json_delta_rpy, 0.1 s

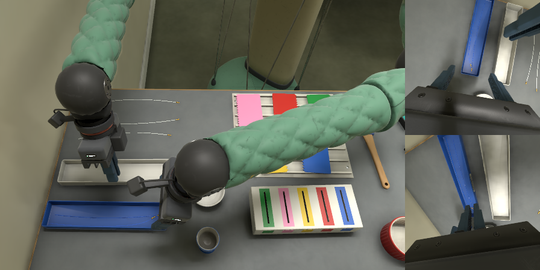R 948 164 970, 23 27 -94, -74 -58 -35, 7. L 931 279 953, 27 -33 -91, -78 -63 0, 78. Camera 1029 472 1590, -38 -31 -87, -64 77 1

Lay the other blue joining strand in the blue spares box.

{"done": true}
